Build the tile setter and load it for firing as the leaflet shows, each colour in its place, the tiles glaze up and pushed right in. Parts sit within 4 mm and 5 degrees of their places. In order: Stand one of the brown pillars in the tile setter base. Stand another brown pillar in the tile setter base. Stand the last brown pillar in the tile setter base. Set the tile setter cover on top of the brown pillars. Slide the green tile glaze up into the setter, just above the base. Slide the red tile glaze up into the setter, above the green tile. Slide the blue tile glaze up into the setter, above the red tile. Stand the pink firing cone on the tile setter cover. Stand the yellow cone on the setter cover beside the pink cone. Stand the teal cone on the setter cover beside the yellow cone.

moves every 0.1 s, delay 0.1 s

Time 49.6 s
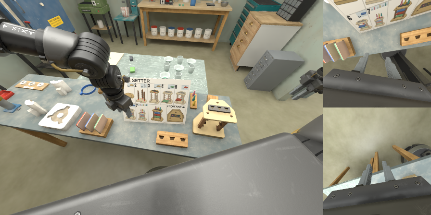C554 R679613351498600501470500405030e636526304 L454610322499600501585501447048e402512304

R492499511
R492500512 L493505509
hold
hold
hold
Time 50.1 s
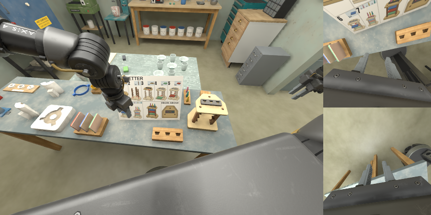C554 R679613351499600500470500404030e639526302 L455611321500600500585500447048e404512300

L501498497
hold
hold
hold
hold
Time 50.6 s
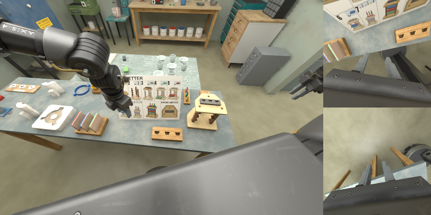C554 R679613351499600501470500405030e638526303 L454611321500600500585500447048e403512302

L485505495507497498484
L467512493514493495500
L453517493518490493500
L448518492520490492500
L447518491521489493500e435529463
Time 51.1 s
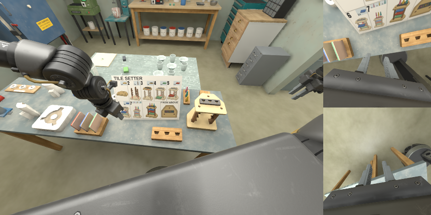C554 R679613351498600501470500405030e637526304 L443615320504598517589504454032e387516297

L450517490521489493500e436536455
L452515491521490493500e433546440
L451516491521490492500e430559419
L451516491520490493500e440563401
L452514492519490493500e455561388
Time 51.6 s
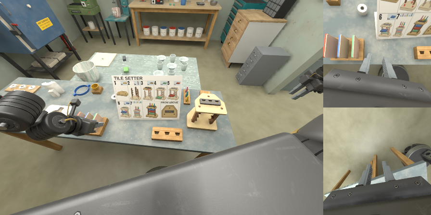C554 R679613351498600501470500405030e637526304 L416624315511584553596504474032e352539268

L456516497517490494500
L461518505516491496500
L474519514511495498500
L489517520506498499500
L499512518
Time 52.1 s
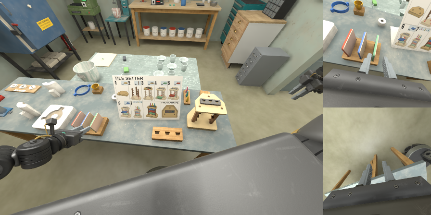C554 R679613352499600501470500405030e638526304 L396634315507566575599500490032e340562228

L501507510
hold
hold
hold
hold
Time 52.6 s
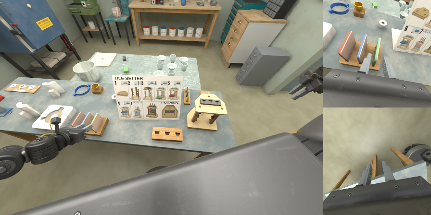C554 R679613352499600501470500405030e638526304 L396637319508564576600500490032e341565232

hold
hold
L501506507
L501511515500501500500
L501514519
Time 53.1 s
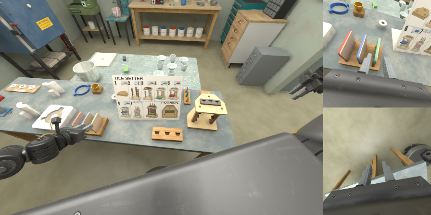C554 R679613351499600501470500405030e638526304 L396638320508564576600500490032e341565233

L501514518
L501512514
L501509510500500501475
L501504505
L500501502500500500500
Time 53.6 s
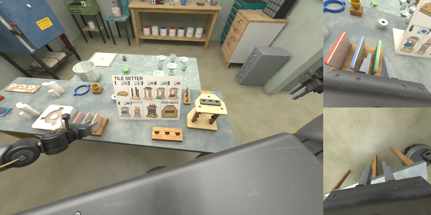C554 R679613351499600501470500405030e638526304 L397644328508564576599500489032e343569241

L500500500
hold
hold
L500498500500500500497
L500488500
L500475500
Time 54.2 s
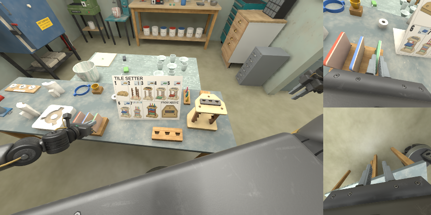C554 R679613351499600501470500405030e638526304 L397644329508565576599500489009e343569241

L500465499e495476496
L502463499499498499500
L513474496495493495500
L524490493490487492500
L529498492488484490500
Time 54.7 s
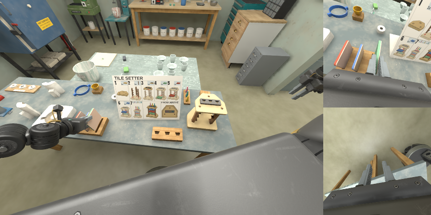C554 R679613352499600501470500405030e638526304 L402629327505570572600493499009e343557248

L529501492488483490500
L530503491487482489500
L531504489486481489500
L534505487485479488500e555463571
L538505487484477487500
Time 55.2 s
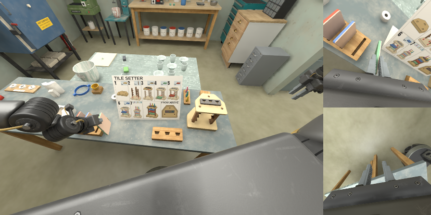C554 R679613351499600501470500405030e638526304 L418631322501584554591477534009e362541283

L542505486482475486500
L544506484481474485500
L545505484481475485500
L546505483481475485500
L546504484482474484500e522502514
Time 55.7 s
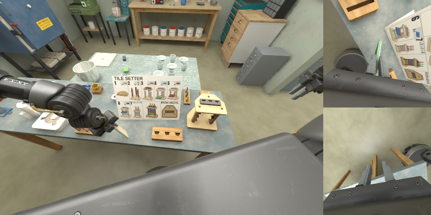C554 R679613351499600501470500405030e637526304 L438634315505596528563475574009e381534299

L546503485482475484500
L546502486482475484500
L547502486482475484500
L547503487482475484500
L548502489482475484500
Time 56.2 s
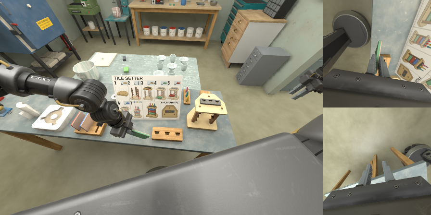C554 R679613351499600501470500405030e637526304 L463635307526596502517493598009e389539304

Re500500500 L548501492482475484500e504528504
L548501494482475484500e505530503
L548501496482475484500
L548501498483475484500
L548501501482474484500
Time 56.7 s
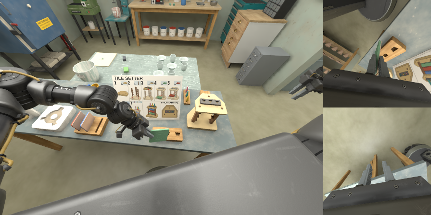C554 R679613351499600501470500405030e637526304 L491636304557582490471531590009e393560306

L547500503482474484500
L548500504483475484500e510545494
L548500504483475484500e513546492
L547500505482474484500e515548490
L546500506482474484500
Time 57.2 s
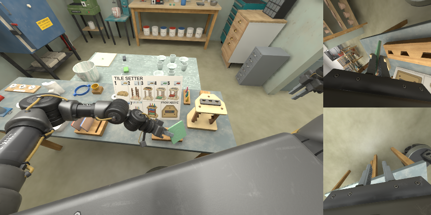C554 R679613351499600501470500404030e637526304 L514637305578562497451564559009e398579304

L546500506483474484500
L546500506483474484500
L545500506483475484500e531552476
L545501506482475484500e537550472
L544501507483474485500e541549467
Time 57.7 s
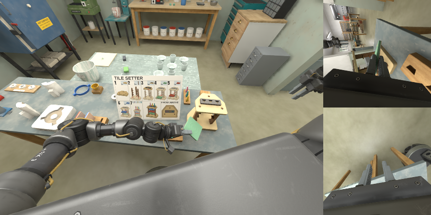C554 R679613351499600501470500405030e638526304 L541637309590539522459591505009e415610293

L544502506483474485500e548548462
L543502506483474485500e553544458
L538504506484477486500e552535459
L523512504490486491500e534521470
L509518502497494496500e515511483
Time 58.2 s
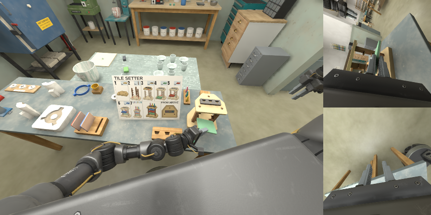C554 R679613351499600501470500405030e637526304 L561640313584528547488594467009e438629274

L500515502
L499507501500499500500
L499501500
hold
hold
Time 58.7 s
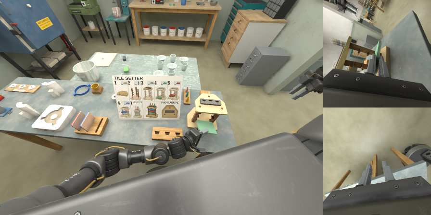C554 R679613351499600501470500405030e638526304 L562643313583527549489594466009e440631272

hold
hold
hold
L498500501501501500500
L498501503502501500500
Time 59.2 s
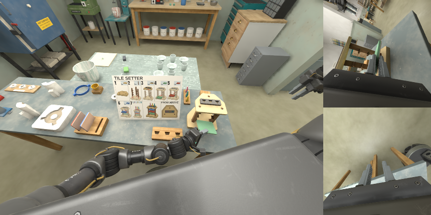C554 R679613351499600501470500405030e637526304 L561643313583527549489594467009e440631272

L499502508503500500500
L500503513503500500500
L501504518505500500500
L502506521508500500500
L502507521509500500500e507494508
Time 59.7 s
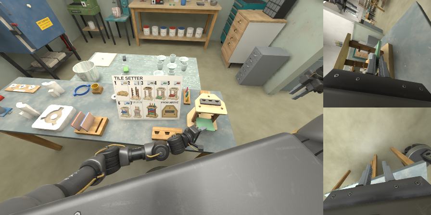C554 R679613351499600501470500405030e637526304 L562645319583524550488596473009e440630274

L502507521509500500500
L502506521510500500500
L502505520509500500500
L502504517506500500500
L501503514
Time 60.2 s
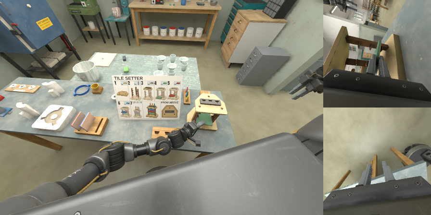C554 R679613351499600501470500405030e637526304 L563649330583516553488599489009e444627277

L501502510
L500502508
L500501504
hold
hold
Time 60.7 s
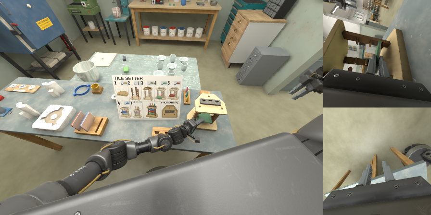C554 R679613351499600501470500405030e637526304 L564650335583516553488599490009e447626278

L500500500500500500540
hold
hold
hold
hold
hold
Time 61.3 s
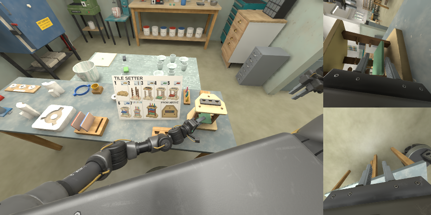C554 R679613351499600501470500405030e637526304 L564650335583516553488599490049e447626278

L497500499
L487498492
L475496485500500500483e469505499
L465494479500500501500e458505497
L458492479501500502500e452503495
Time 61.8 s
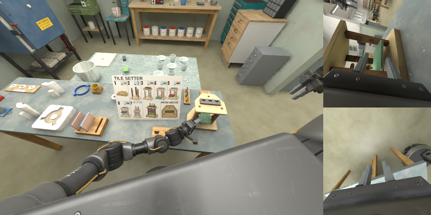C554 R679613351498600501470500405030e637526304 L556649331583516553488599489039e436627277

L451493485502500506500e448498498
L445495492503500510500e445491503
L444496496504500513500e446486504
L442496497504500513500e447482502
L442495497504500513500e448480500
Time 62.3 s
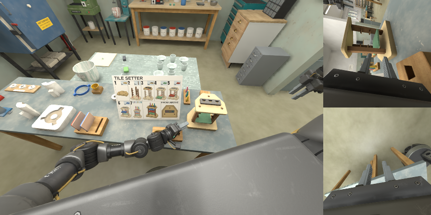C554 R679613351499600501470500405030e637526304 L532646325580525554474596493032e413625277

L442495497504500513500e450478498
L442496497504499514500e451476496
L442496497504499514500e454474494
L442496497504500513500e454472491
L442496497504500513500e455470489
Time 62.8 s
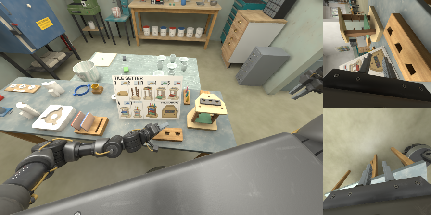C554 R679613351499600501470500405030e637526304 L499644322571541558450587500032e382610274

L442495497504499514500
L442495497503499514500
L441496498503500513500
L442496498504500513500e464467477
L442495497504499513500e467466476
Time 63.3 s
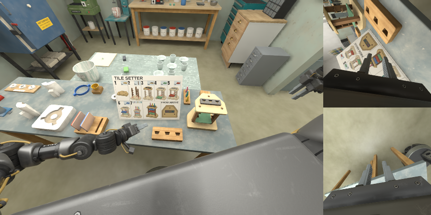C554 R679613351499600501470500405030e637526304 L471641321560552561433574504032e365597267

L441495497504499514500
L442495497503500514500
L442495497503499513500
L441495497504499513500
L441495496504499513500
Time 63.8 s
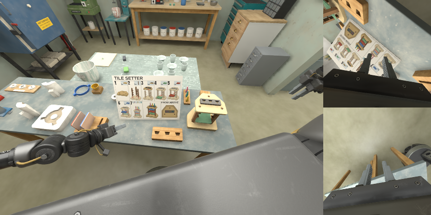C554 R679613351499600501470500405030e638526304 L441639319546561565417555507032e349580252

L441494497504500513500
L442494497503500514500e487474465
L442494497503499514500e489474466
L441494497504499513500
L442494496504499513500
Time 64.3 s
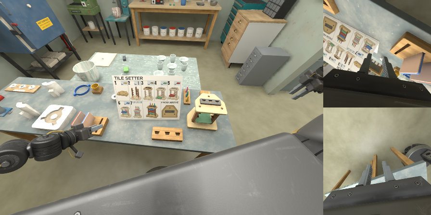C554 R679613351499600501470500405030e638526304 L409636317530565570406532510032e341567232

L442494496503499513500
L442494497503499513500
L442495498504499513500
L450500504503499512500
L460507511503499510500
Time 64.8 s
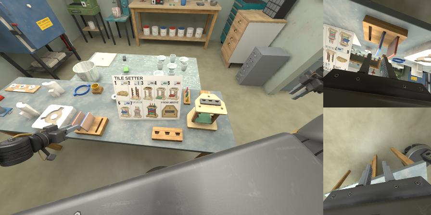C554 R679613351499600501470500405030e638526304 L376633316512565575401506510032e340559213

L478512518
L493515518500500502500
L501510513
L502505505
hold
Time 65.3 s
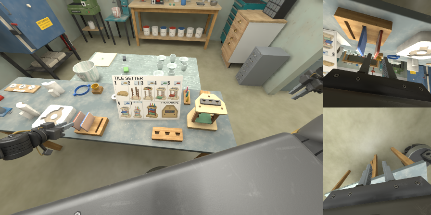C554 R679613351499600501470500405030e638526303 L368638323507565576400499510032e340562219

hold
hold
L500500501
hold
hold
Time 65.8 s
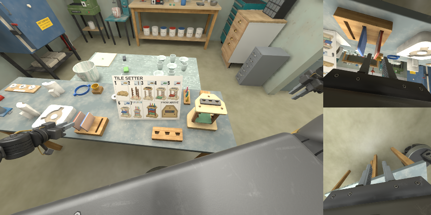C554 R679613351499600501470500405030e638526304 L368638323507565576400499510032e340562220

L501505507
L501511514501500499500
L501515517e501506520
L502514516e502507520
L502510514
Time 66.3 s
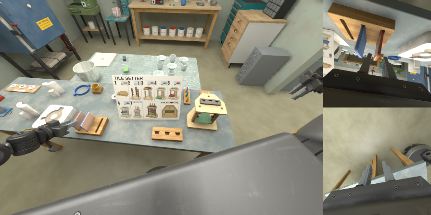C554 R679613351499600501470500405030e638526304 L369642328508564576400500510032e340564225

L501509509
hold
L500501501
hold
L500500500500500500475
hold
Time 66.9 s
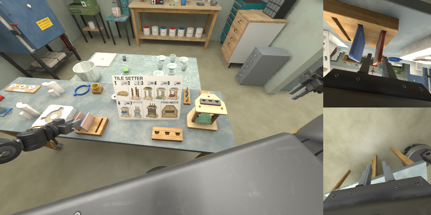C554 R679613351499600501470500405030e638526304 L369646332508564576400500510032e341567230

hold
hold
hold
hold
L500493500500500500497
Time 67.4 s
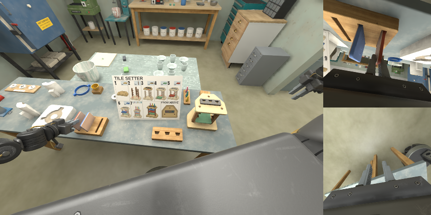C554 R679613351499600501470500405030e638526304 L369646332508564576400500510009e341567230

L500481500
L500469500
L500462499
L502454500
L503449500500501501500
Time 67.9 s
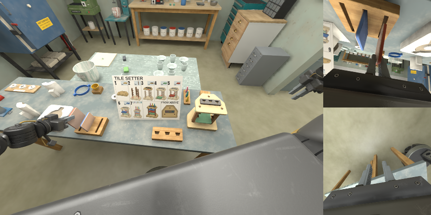C554 R679613351499600501470500405030e638526304 L369630332508564576400500510009e340560225

L514454499503503502500
L532468497507506505500
L546485494510509508500
L553497494511510509500e500509508
L557504493512511509500e503516516
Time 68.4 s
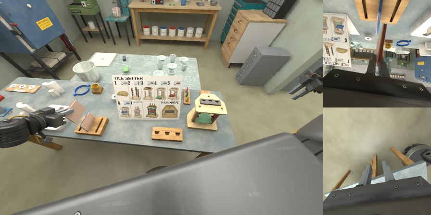C554 R679613351499600501470500405030e638526304 L387616330510555583403488520009e340559225

L558506494512511509500
L557507493512511508500
L557506492512511508500
L557506492512511509500
L555506492512510510500
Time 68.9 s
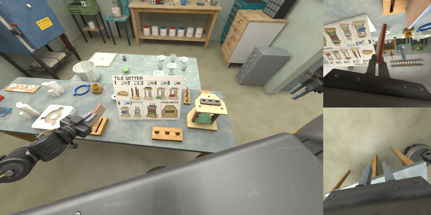C554 R679613351499600501470500405030e638526304 L414619326519541589411469533009e343573233

L556506492512510510500
L555505492512510509500
L556505492513511509500e539557509
L557506492513511509500e541551508
L557506492512511510500e541545506
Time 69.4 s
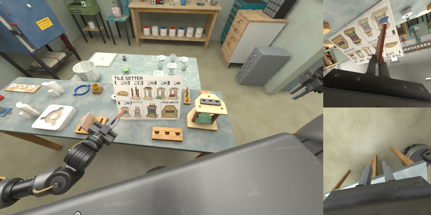C554 R679613351499600501470500405030e638526304 L444622322531526592425447540009e359606241

L558506491512511510500e541540505
L557506491512510509500e540533506
L558506490512511509500
L558506490512511509500
L557507490512511509500
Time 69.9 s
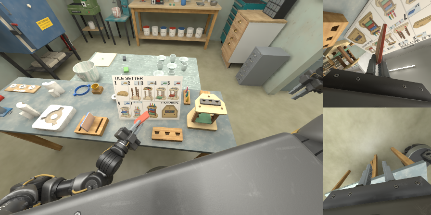C554 R679613351499600501470500405030e638526304 L477626317546512588445426539009e385628245

L557507490512511509500e535517512
L557507490511511510500e534513515
L557507490511511510500e535511515
L557507490512511509500e535508515
L556508490512510509500e535506516
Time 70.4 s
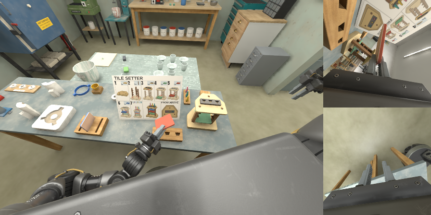C554 R679613351499600501470500405030e637526304 L508630312562503579466411530009e404635251

L557508490511511509500e536504517
L557507490511511509500e536503518
L556508489511511509500e536501518
L556508489512511509500e538498518
L556508489512511509500e539496518
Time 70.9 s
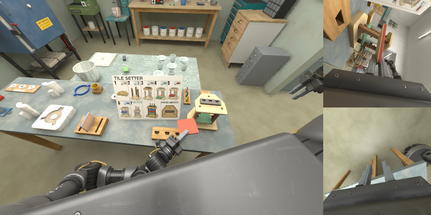C554 R679613351499600501470500405030e637526304 L535634308574499567485403516009e419637259

L554508493511510509500e539494518
L552511498510509509500e538491519
L539511507508507507500
L520510517
L505508519
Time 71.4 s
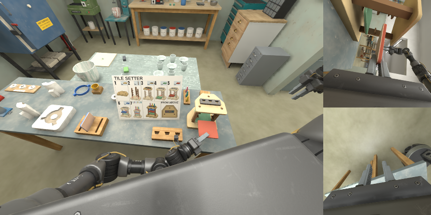C554 R679613351499600501470500405030e637526304 L560639307584500555500400500009e439633268

L499504512
hold
L499499501
hold
hold
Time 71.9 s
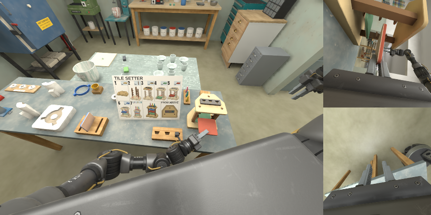C554 R679613351499600501470500405030e637526304 L561641312584500554500400500009e441632270

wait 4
L499499499
hold
hold
hold
L500500505500501499500
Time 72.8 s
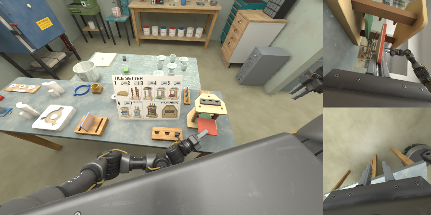C554 R679613351499600501470500405030e637526304 L561641312584500555500400500009e441632270

L501501512
L502501518
L503500521
L503499524
L502500525
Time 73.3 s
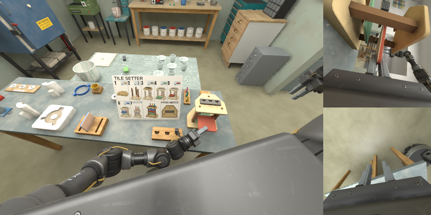C554 R679613351499600501470500405030e637526304 L562641320584500554499400500009e443629274

L502500525
L502500525
L502501521
L502501518
L501501513
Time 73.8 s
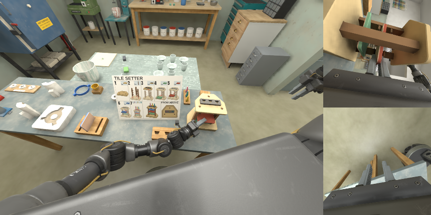C554 R679613351499600501470500405030e637526304 L563642332584500554499400500009e447625278

L500502510
L500501505
hold
hold
L500500500500500500512
hold
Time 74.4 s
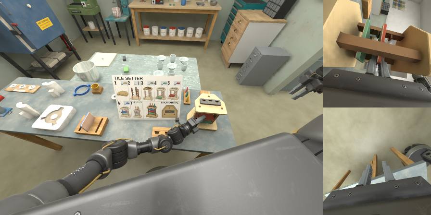C554 R679613351499600501470500405030e637526304 L564643336584500554500400500009e448625279

hold
hold
L497500498
L487500492
L475500485500500500511e471505498
